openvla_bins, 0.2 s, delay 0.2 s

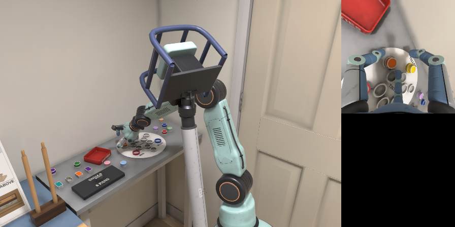R -246 135 1452, -50 49 72, 29 -68 67, 62, tips 0 -41 147, 32 18 147, -35 20 147. Base. Camera 787, 0 -91 -42

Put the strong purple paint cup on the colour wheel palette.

99 133 106 127 119 123 119 128 128 128 128 128 128 128 128 128 128 128 128
